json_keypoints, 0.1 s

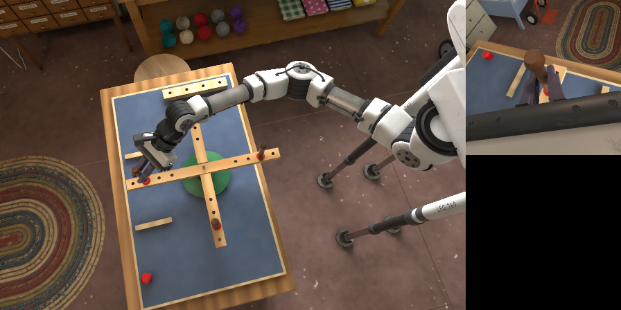R 964 -122 152, 70 42 -57, 51 -86 0, 14. Base. Camera 756 177 1062, -7 -31 -95, -97 22 0
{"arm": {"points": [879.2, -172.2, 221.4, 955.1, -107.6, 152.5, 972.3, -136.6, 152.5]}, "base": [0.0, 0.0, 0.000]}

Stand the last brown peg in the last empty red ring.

{"arm": {"points": [880.1, -172.3, 216.2, 959.2, -113.8, 146.7, 969.4, -131.0, 146.7]}}
